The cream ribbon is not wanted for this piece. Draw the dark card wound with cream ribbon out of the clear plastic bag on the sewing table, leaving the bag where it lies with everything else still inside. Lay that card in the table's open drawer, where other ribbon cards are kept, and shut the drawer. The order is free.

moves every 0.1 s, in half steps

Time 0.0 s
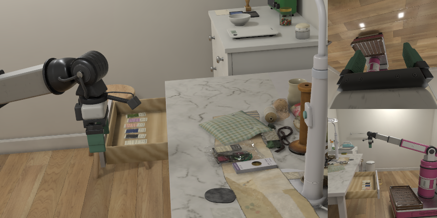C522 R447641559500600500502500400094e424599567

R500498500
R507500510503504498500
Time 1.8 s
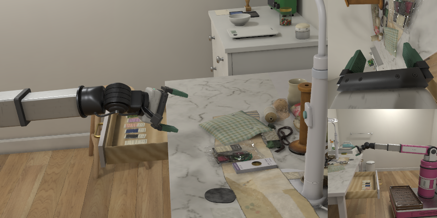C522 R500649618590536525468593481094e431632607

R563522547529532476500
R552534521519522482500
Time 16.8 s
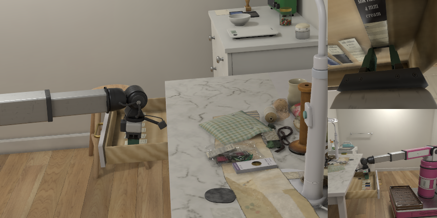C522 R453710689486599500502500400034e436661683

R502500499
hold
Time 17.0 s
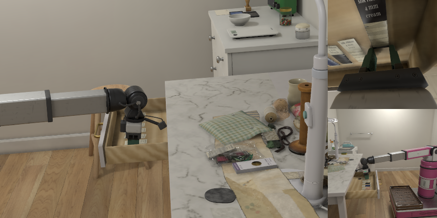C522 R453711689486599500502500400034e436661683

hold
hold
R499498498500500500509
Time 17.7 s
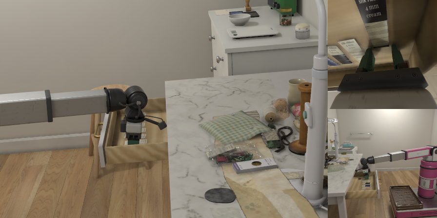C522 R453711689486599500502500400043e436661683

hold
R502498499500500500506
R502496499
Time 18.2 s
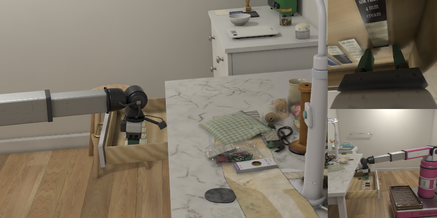C522 R453710689487599500502500400048e435660683

R496464501499500481497
R493446504500500478500
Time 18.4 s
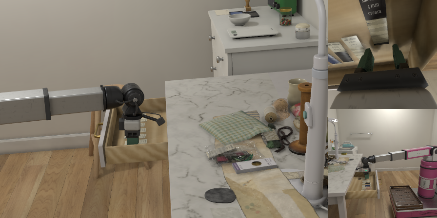C522 R453708689492600500502500400048e432657683

R485428510500500478491
R477416516501500480500
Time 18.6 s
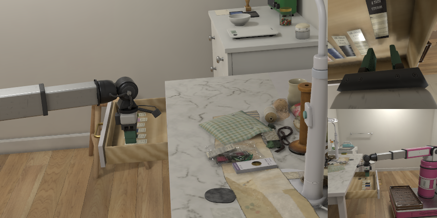C522 R452700690501600500502500400037e427651683

R461422521501500483492
R446440527501500483500
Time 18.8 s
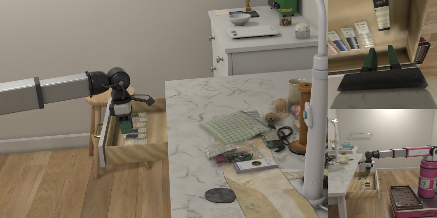C522 R448692692507600500502500400029e421644685

R428464533501500480492
R413482539500500478500
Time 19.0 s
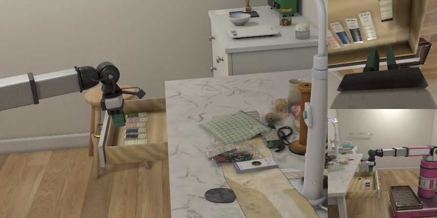C522 R444689695512599500502500400021e411641687

R404492540501500476491
R401496542501500476500
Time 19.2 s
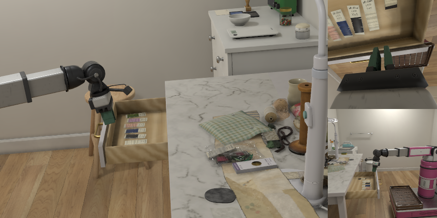C522 R432687700522598500501500400012e398641690

R402498541501500476496
R405502542501500476500
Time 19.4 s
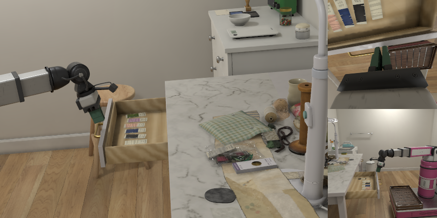C522 R422687704530595500501500400005e385642694

R415512542502500474495
R428530543502500474500
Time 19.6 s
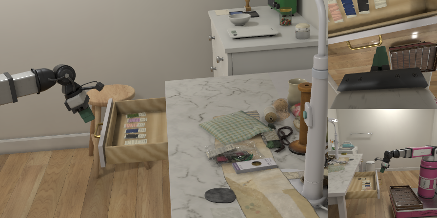C522 R413688708539592500501500400000e372644696

R447552543501500476500
R466572542501498476500
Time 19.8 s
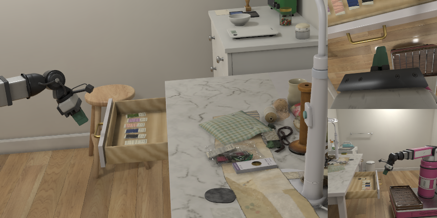C522 R408691712545589501501500400000e363650700

R484578537500498478500
R499576527502500484500
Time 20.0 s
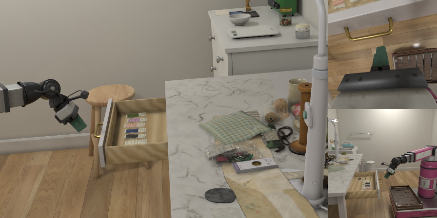C522 R405701717554584501502500400000e358658703

R510560515502500492500
R514540507501500497500
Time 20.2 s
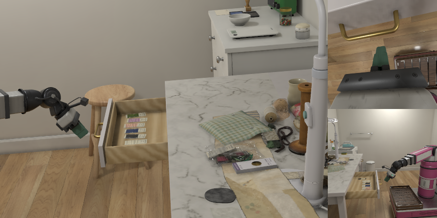C522 R406707718557582501502500400000e357665704

R511520502
R507508500
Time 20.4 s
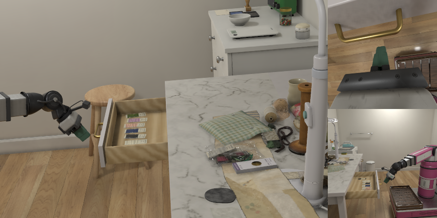C522 R407711719557582501502500400000e359667705

hold
hold
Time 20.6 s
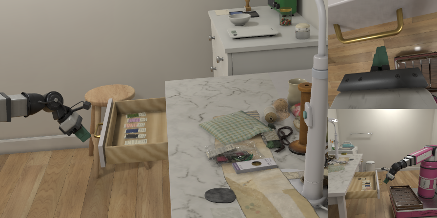C522 R408711719557582501502500400000e359667705

hold
R506498498
R514498500
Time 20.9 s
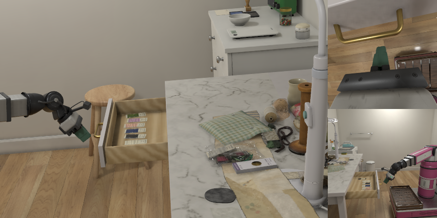C522 R408711719557582501502500400000e359667705

R529498500
R542498501
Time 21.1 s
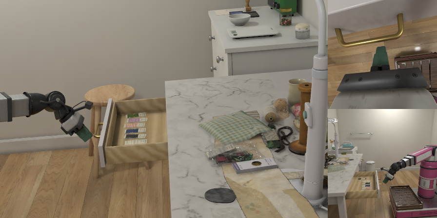C522 R410711719557582501502500400000e362667705

R558498500
R569498499
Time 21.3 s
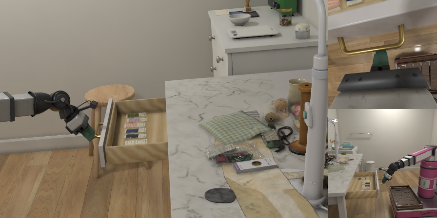C522 R415711719557582501502500400000e366667706

R585500498
R594498500
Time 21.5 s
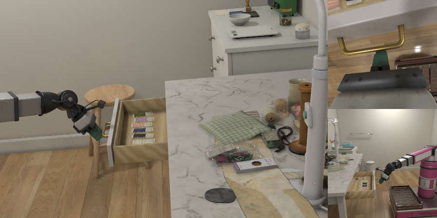C522 R423711720557582501502500400000e374668706

R599498501
R601498500
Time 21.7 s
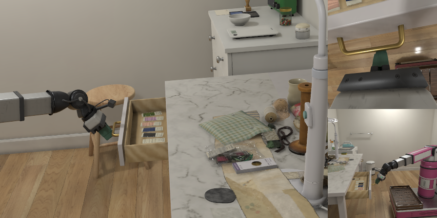C522 R433711720557582501502500400000e383668707

R601498500
R601498500
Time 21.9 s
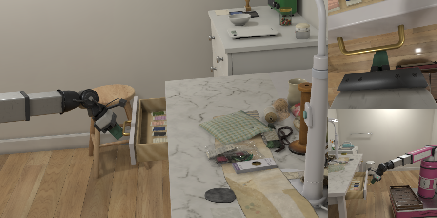C522 R443711720557582501502500400000e393668707

R599498501
R599498501
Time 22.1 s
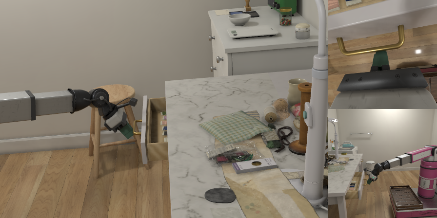C522 R450711720557582501502500400000e402668708

R594498500
R587498500
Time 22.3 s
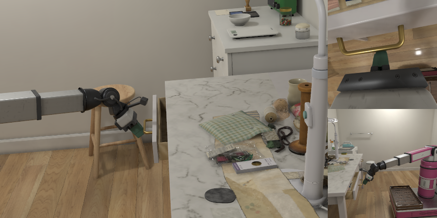C522 R462711720557582501502500400000e412668709

R572498500
R558498500
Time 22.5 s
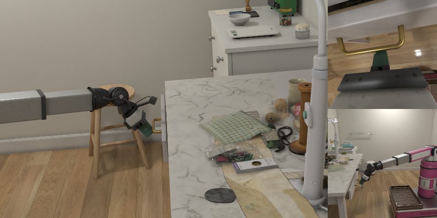C522 R468711720557582501502500400000e419668709

R540498499
R529498500
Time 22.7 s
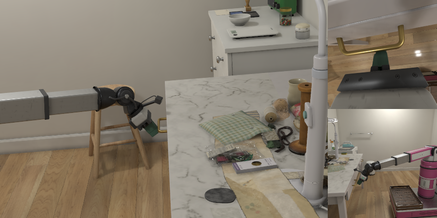C522 R474711720557582501502500400000e424669710

R521498498
R514498500
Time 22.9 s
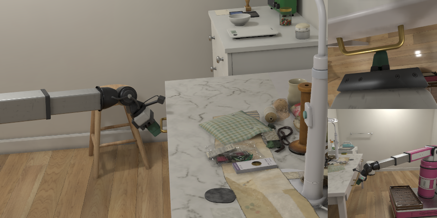C522 R476711720557582501502500400000e426669710

hold
hold
R500496500
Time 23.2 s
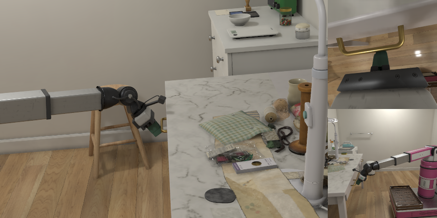C522 R476711720557582501502500400000e426669710

R490494499502500499510
R471486500500500500508
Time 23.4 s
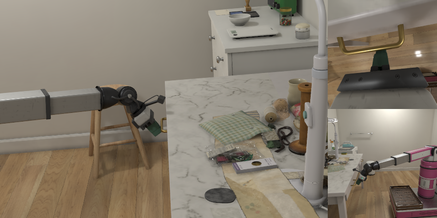C522 R476711720557582501502500400000e425668710

R453480498499500503528
R438468498499500506500
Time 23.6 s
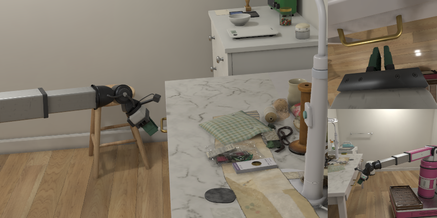C522 R470709720556583501502500400026e421667710

R431456498500500507539
R432450499501500509500
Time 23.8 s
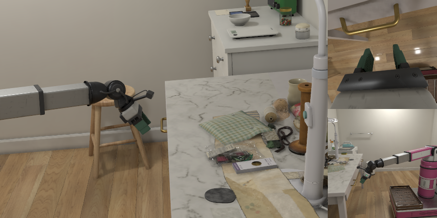C522 R463704720554584501502500400050e415663709

R441452498501500509510
R457460497500500507500
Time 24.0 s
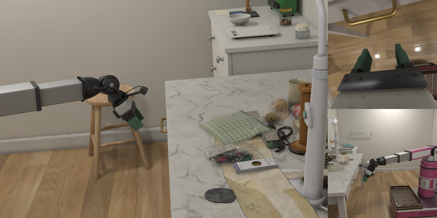C522 R459701720552585501502500400060e411658709

R470472498499500506500
R484486498
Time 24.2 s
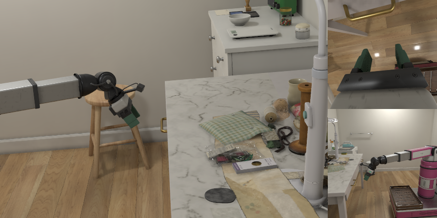C522 R455697720550587500502500400060e408655709

hold
hold
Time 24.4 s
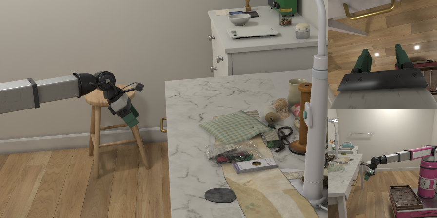C522 R454697720550587500502499400060e407654709

hold
hold
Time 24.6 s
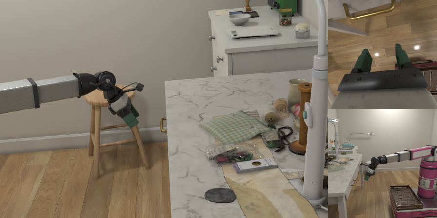C522 R454697720550587500502499400060e407654709

hold
hold
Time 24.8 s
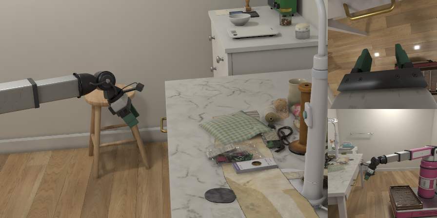C522 R454697720550587500502499400060e407654709

hold
hold
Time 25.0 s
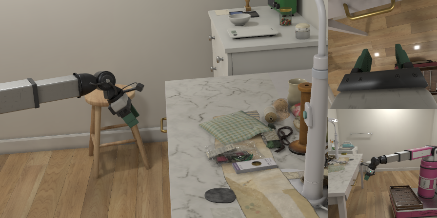C522 R454697720550587500502499400060e407654709

done
